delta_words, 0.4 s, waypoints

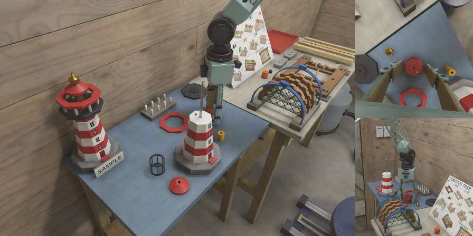R 142 630 796, 0 100 0, 11 0 -99, 82. Camera 664, 0 64 77, 100 0 0

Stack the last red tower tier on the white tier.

R right 0 close 40
